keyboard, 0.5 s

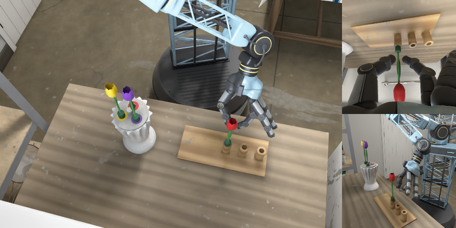R 154 998 488, -19 82 -54, 91 -6 -40, 16, tips 0 -21 176, 30 124 157, 0 19 178, -30 125 157. Camera 1152, -5 88 46, 100 6 0

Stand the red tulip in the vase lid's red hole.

> a7 f9 s14
